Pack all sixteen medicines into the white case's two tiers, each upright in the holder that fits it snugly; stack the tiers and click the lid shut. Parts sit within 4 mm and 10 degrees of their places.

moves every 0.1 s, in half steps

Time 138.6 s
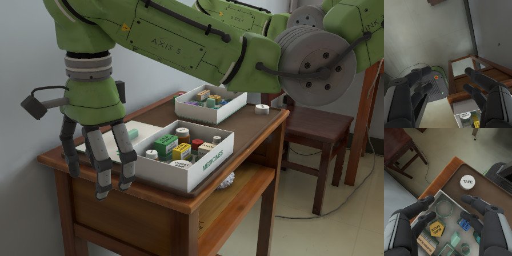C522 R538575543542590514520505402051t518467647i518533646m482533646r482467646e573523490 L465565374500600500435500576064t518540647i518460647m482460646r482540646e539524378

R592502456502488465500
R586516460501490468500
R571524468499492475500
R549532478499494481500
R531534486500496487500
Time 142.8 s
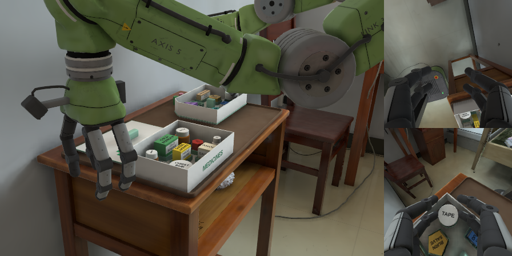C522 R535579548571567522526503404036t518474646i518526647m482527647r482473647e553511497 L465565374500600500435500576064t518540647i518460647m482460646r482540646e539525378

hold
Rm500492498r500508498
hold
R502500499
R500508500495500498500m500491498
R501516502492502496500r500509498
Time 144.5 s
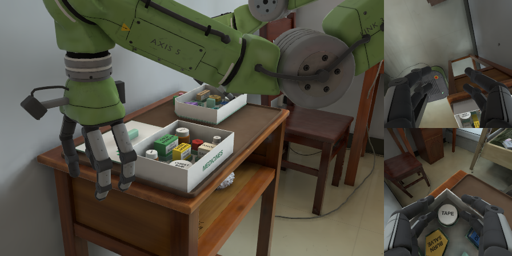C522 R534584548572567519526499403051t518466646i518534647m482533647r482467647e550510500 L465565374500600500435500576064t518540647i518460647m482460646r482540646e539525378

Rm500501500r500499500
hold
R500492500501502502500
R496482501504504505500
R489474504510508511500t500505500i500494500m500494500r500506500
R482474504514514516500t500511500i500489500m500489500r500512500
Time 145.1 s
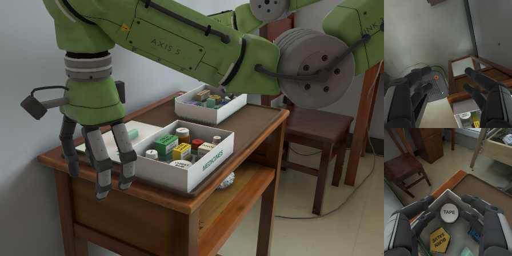C522 R532581548570569519523504403049t518468646i518533647m482532647r482468647e551510499 L465565374500600500435500576064t518540647i518460647m482460646r482540646e539525378

R476474509518520521500t500512500i500488500m500488500r500512500
R470476511520526527500t500502499i500496499m500496499r500504499
R464480511524530532500t500507498i500489497m500489497r500511497
R460482512525532533500t500501500i500499500m500499500r500501500
R460484512523536534500t500505500i500493499m500494499r500507499
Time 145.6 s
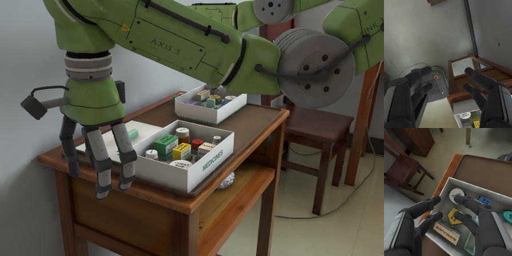C522 R523576552555581519494527404023t518480645i518519645m482518645r482482645e553512499 L465565374500600500435500576064t518540647i518460647m482460646r482540646e539525378

R461486514521538535500t500499501i500501501m500502501r500498501
R459488515519538536500t500502500i500497500m500497500r500503500
R459490515517538536500t500499501i500502501m500502501r500497501
R460494512515540535500
R460496512513540536500
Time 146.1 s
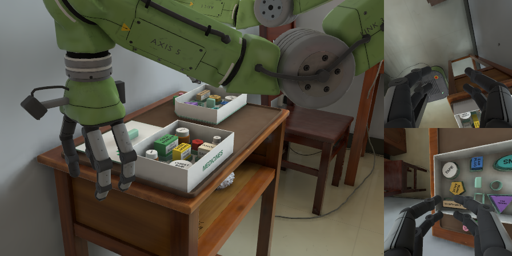C522 R510573555533593518450533420023t518480647i518519646m482519646r482481646e554514501 L465565374500600500435500576064t518540647i518460647m482460646r482540646e539525378

R458498513511542536500
R459500515509544535500
R461502514506542534500
R462508512506542534500
R464514511503540533500
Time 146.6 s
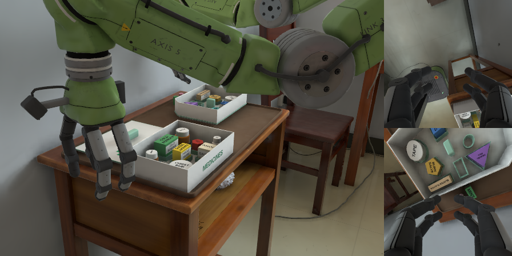C522 R498575559509598517415517450024t518480647i518519646m482520646r482480646e555515503 L465565374500600500435500576064t518540647i518460647m482460646r482540646e539525378

R468518512500534530500
R476524509499526522500
R483532506499520515500
R492528501500512511500
R497512499
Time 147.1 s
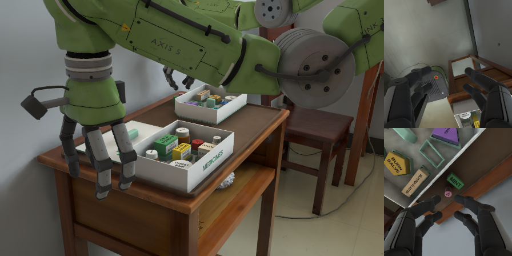C522 R491581562495599516404500471024t518480647i518519646m482520646r482480646e555515505 L465565374500600500435500576064t518540647i518460647m482460646r482540646e539525378

hold
hold
hold
hold
R504512501
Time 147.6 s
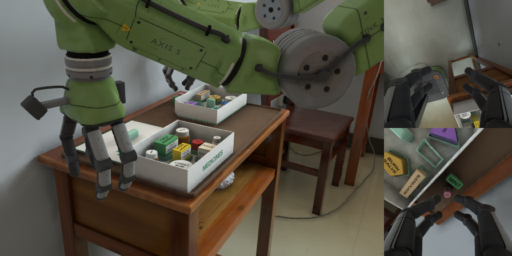C522 R490582562494598516404499471024t518480647i518519646m482520646r482480646e555515504 L465565374500600500435500576064t518540647i518460647m482460646r482540646e539525378

R504524501
R504524499502500499500
R502516499
R504512499
R502506499500500500500t500503500i500498500m500498500r500502500
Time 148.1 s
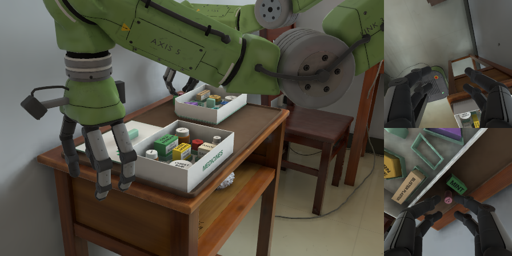C522 R491588562495598517404500471024t518480647i518519646m482520646r482480646e555515505 L465565374500600500435500576064t518540647i518460647m482460646r482540646e539525378

Rt500506500i500495500m500496500r500505500
Rm500496500
Rt500504500i500496500m500496500r500505500
Rt500503499i500496499m500496499r500504499
Rt500508497i500489496m500490496r500510496
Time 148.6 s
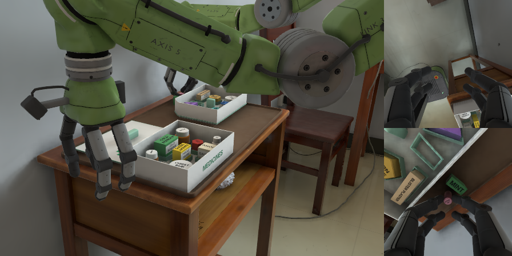C522 R491588562495598517404500471014t518485647i518515647m482515646r482486646e555515505 L465565374500600500435500576064t518540647i518460647m482460646r482540646e539525378

R504496499t500510496i500487494m500488495r500512495
R504482499t500508496i500488495r500508496
R503464497t500509497m500496499r500504499
R505444492500498500500t500508497i500490496r500502499
R512432481500496500500i500489496r500503499
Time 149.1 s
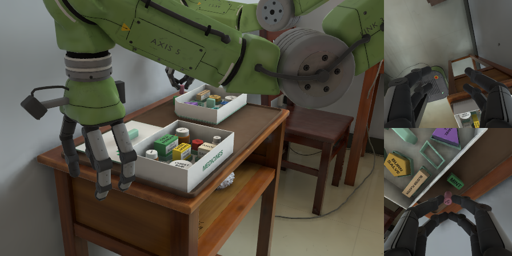C522 R491579561495598517405500470011t518487646i518514646m482507643r482493643e556516504 L465565374500600500435500576064t518540647i518460647m482460646r482540646e539525378

R526430454500490500500
R540440428500484500500
R550474409499480498500t500507498i500491497m500499500r500502500
R554508404497480499500t500506498i500492497r500501500
R548534416497482499500i500493498m500501500r500500501
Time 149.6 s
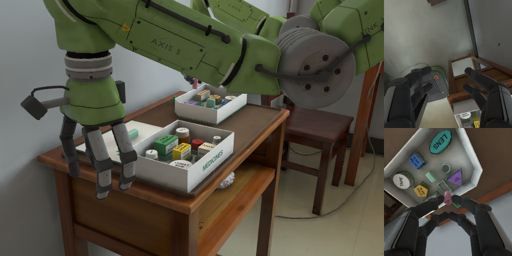C522 R503571540491598516411499455011t518487647i518514646m482507644r482493644e569529491 L465565374500600500435500576064t518540647i518460647m482460646r482540646e539525378

R536546436499486498500t500504499i500494499m500502501r500498501
R524546459499490498500t500503499i500496499m500503501r500497501
R513540478t500502499i500496499m500504502r500496501
R507524489497498499500i500497499
Rt500502499i500498499m500503501r500497501
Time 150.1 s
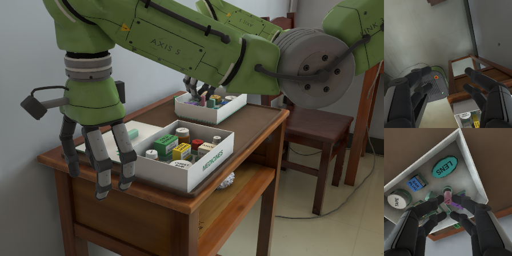C522 R507581532492599515414500450013t518486647i518515647m482511646r482489645e577536483 L465565374500600500435500576064t518540647i518460647m482460646r482540646e539525378

hold
Rt500501499m500502500
R503500501t500503499i500495498m500499499r500501499
R502508499t500504499i500493498m500497499r500503499
R502518499t500507497i500489496m500492497r500507497
R502518499499500503500t500509497i500488496m500491497r500508497
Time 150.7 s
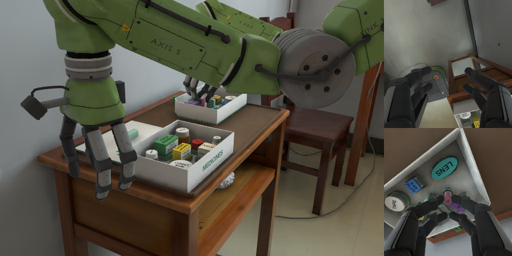C522 R507584532491599514414500450011t518487646i518514646m482508644r482492644e577536483 L465565374500600500435500576064t518540647i518460647m482460646r482540646e539525378

R504512501t500506498i500492497m500496499r500504499
R504506499500500500500t500502500i500497499m500502501r500498501
Rt500499500i500501500m500505501r500496501
Rt500498500i500502500m500505501r500495501
Rt500498500i500502500m500505501r500496501
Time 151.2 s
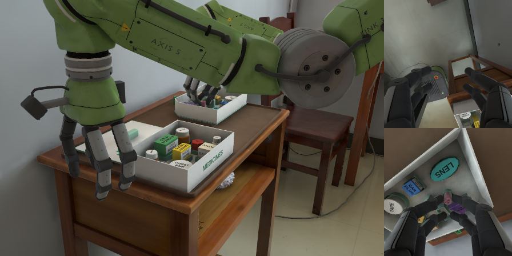C522 R507585532491599514414499450015t518485647i518516647m482511645r482489645e578536483 L465565374500600500435500576064t518540647i518460647m482460646r482540646e539525378

Rt500497500i500502500m500504501r500496501
Rt500495500i500504500m500505501r500494501
Rm500505501r500494501
Rm500505501r500495501
Rr500496501
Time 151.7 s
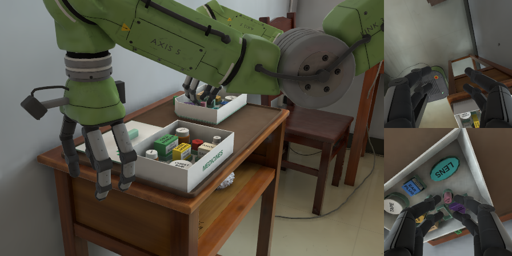C522 R507585532491599514414499450024t518480647i518520647m482518646r482482646e578536483 L465565374500600500435500576064t518540647i518460647m482460646r482540646e539525378

hold
hold
R497486503500498500500m500501500r500499500
R493474509500494500500
R483468517500486500500
R472468527500476500500
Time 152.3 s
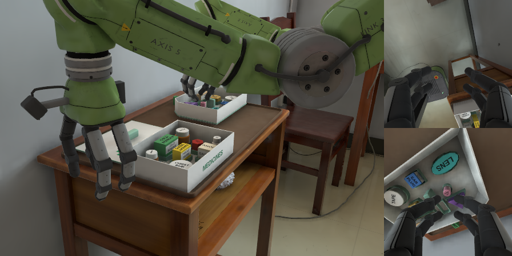C522 R505581534490599514416500445024t518480647i518520647m482520646r482480647e575535485 L465565374500600500435500576064t518540647i518460647m482460646r482540646e539525378

R461472538500466500500
R453478545500460500500
R448488551500456500500
R446496551500454500500
R451504546501460502500
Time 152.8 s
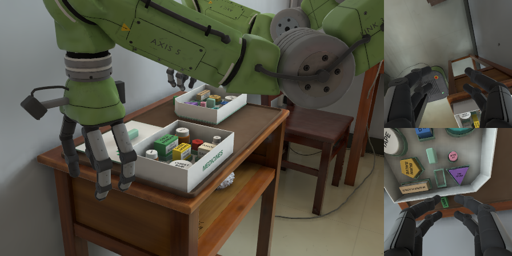C522 R491577546487599509443500418024t518480647i518520647m482520646r482480647e562524496 L465565374500600500435500576064t518540647i518460647m482460646r482540646e539525378

R459514538501466504500
R472524527501474504500
R485528516501484502500
R496518506503494501500
hold
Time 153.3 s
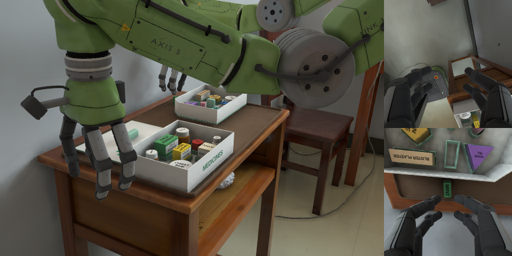C522 R484582553485599506461500408024t518480647i518520647m482520646r482480647e556517503 L465565374500600500435500576064t518540647i518460647m482460646r482540646e539525378

R502500499
hold
hold
R502510499
R502520499
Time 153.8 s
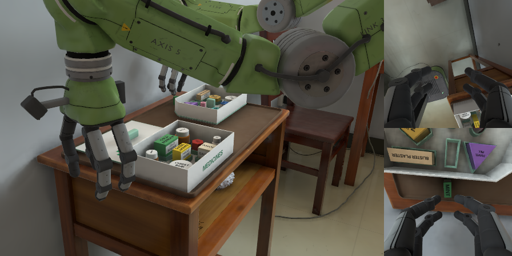C522 R484583553484598507460500408024t518480647i518520647m482520646r482480647e556517502 L465565374500600500435500576064t518540647i518460647m482460646r482540646e539525378

R502522499
R502516499
R504512499
R504508499t500504500i500497500m500497500r500503500
Rt500506500i500495500m500495500r500505500
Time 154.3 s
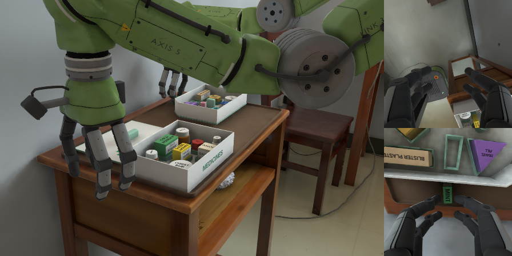C522 R484588553484598507460500408023t518480647i518519647m482519646r482480647e556517503 L465565374500600500435500576064t518540647i518460647m482460646r482540646e539525378

Rt500506500i500495500r500505500
Rt500505500i500495500m500495500r500506500
Rt500504498i500495498m500495498r500505498
Rt500509496i500488495m500489495r500511495
R502496499t500513494i500481492m500484493r500516492
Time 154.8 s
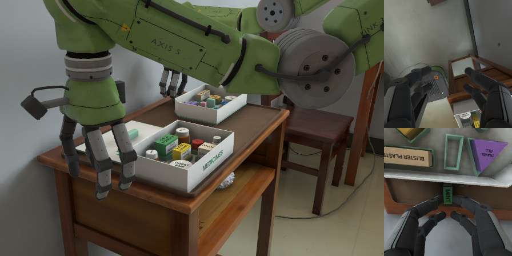C522 R484588553484598507460500408012t518487646i518514646m482510644r482490645e556517503 L465565374500600500435500576064t518540647i518460647m482460646r482540646e539525378

R502482499t500513494i500481491m500486493r500514493
R502464499t500514494i500481491m500489495r500511495
R504442499i500481492
R506424498m500490496
R517408489499504498500
